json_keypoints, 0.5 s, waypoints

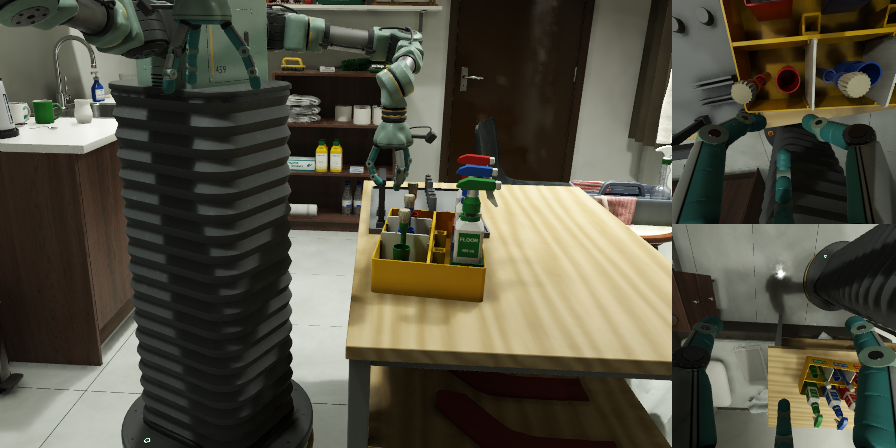R 339 -345 438, 0 0 -100, 0 100 0, 142, tips 0 -82 147, 71 41 147, -71 41 147. L 433 191 167, 0 4 -100, 71 -70 -3, 47, tips 0 32 147, 27 -16 147, -27 -16 147. Base. Camera 1038 -1097 525, -48 82 -31, 86 51 1
{"right": {"points": [338.9, -345.3, 557.6, 338.7, -426.2, 437.4, 338.7, -264.1, 437.7], "thumb": [0.0, -81.8, 146.7], "index": [70.7, 40.8, 146.7], "middle": [-70.7, 40.8, 146.7]}, "left": {"points": [433.5, 186.6, 287.0, 456.7, 167.9, 166.0, 409.2, 214.6, 168.1], "thumb": [0.0, 31.8, 146.7], "index": [26.7, -15.9, 146.7], "middle": [-26.7, -16.0, 146.7]}, "base": [0.0, 0.0, 0.000]}

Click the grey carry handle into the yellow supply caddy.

{"right": {"points": [339.0, -344.7, 557.7, 338.9, -425.6, 437.6, 338.9, -263.5, 437.7]}, "left": {"points": [385.0, 244.9, 295.2, 414.5, 255.9, 174.5, 346.4, 254.7, 177.0], "thumb": [0.0, 31.6, 146.2], "index": [27.3, -16.4, 147.0], "middle": [-27.3, -16.5, 146.9]}}
